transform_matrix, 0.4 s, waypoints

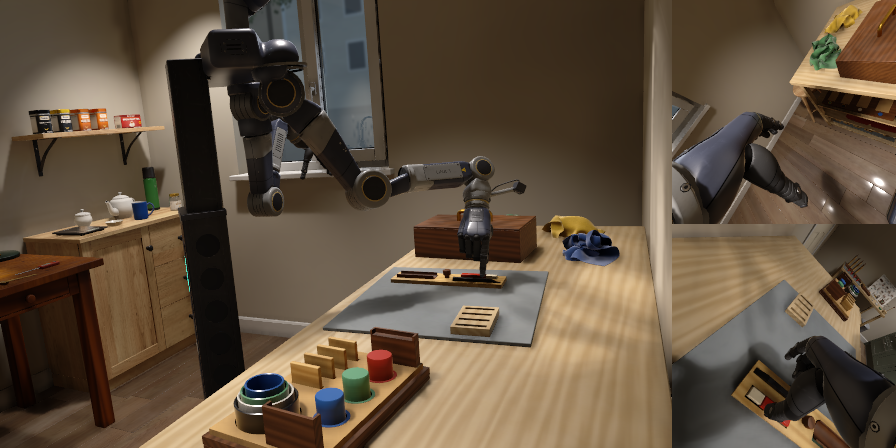R 507 -351 61, 4 5 -100, -60 -79 -7, 52, tips 15 2 125, 15 95 126, 6 44 74, -10 40 66, -22 39 60. L 306 334 264, 0 0 -100, -97 -25 0, 96, tips 15 12 123, 21 -106 124, 4 -106 125, -13 -107 122, -28 -104 102. Base. Camera -220 -1501 432, 29 94 -18, 95 -31 -9
right matrix: 0.796 -0.603 0.042 0.507 -0.605 -0.795 0.052 -0.351 0.002 -0.067 -0.998 0.061; gripper: 0.052; thumb: 0.015 0.002 0.125; index: 0.015 0.095 0.126; middle: 0.006 0.044 0.074; ring: -0.010 0.040 0.066; little: -0.022 0.039 0.060
left matrix: 0.248 -0.969 -0.002 0.306 -0.969 -0.248 0.000 0.334 -0.001 0.002 -1.000 0.264; gripper: 0.096; thumb: 0.015 0.012 0.123; index: 0.021 -0.106 0.124; middle: 0.004 -0.106 0.125; ring: -0.013 -0.107 0.122; little: -0.028 -0.104 0.102
base: 0.000 0.000 0.000

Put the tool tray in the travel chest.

right matrix: 0.936 -0.353 0.014 0.498 -0.353 -0.934 0.049 -0.340 -0.005 -0.051 -0.999 0.070; gripper: 0.027; thumb: 0.015 0.021 0.124; index: 0.015 0.076 0.125; middle: 0.006 0.043 0.074
